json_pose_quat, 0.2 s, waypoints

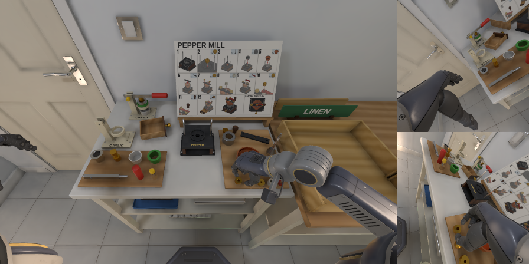R 361 -144 60, 1 1 -100, 70 71 1, 14, tips 15 26 123, 16 67 124, 6 43 74, -9 40 65, -21 39 59. L 328 479 197, 0 0 -100, -100 0 0, 96, tips 15 12 123, 21 -106 124, 4 -106 125, -13 -107 122, -28 -104 102. Base. Head 0 49. Camera 110 1 580, 66 0 -75, 0 -100 0
{"right": {"position": [0.361, -0.144, 0.060], "rotation": [0.000, -0.379, -0.925, -0.008], "gripper": 0.014, "thumb": [0.015, 0.026, 0.123], "index": [0.016, 0.067, 0.124], "middle": [0.006, 0.043, 0.074], "ring": [-0.009, 0.040, 0.065], "little": [-0.021, 0.039, 0.059]}, "left": {"position": [0.328, 0.479, 0.197], "rotation": [0.002, 0.707, -0.707, 0.000], "gripper": 0.096, "thumb": [0.015, 0.012, 0.123], "index": [0.021, -0.106, 0.124], "middle": [0.004, -0.106, 0.125], "ring": [-0.013, -0.107, 0.122], "little": [-0.028, -0.104, 0.102]}, "base": [0.000, 0.000, 0.000], "head": [0.002, 0.850]}

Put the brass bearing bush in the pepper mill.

{"right": {"position": [0.361, -0.145, 0.059], "rotation": [0.000, -0.380, -0.925, -0.008], "gripper": 0.022, "thumb": [0.015, 0.021, 0.124], "index": [0.015, 0.073, 0.125], "middle": [0.006, 0.044, 0.073], "ring": [-0.010, 0.040, 0.065], "little": [-0.021, 0.039, 0.060]}, "left": {"rotation": [0.001, 0.707, -0.707, 0.000]}, "head": [0.005, 0.849]}
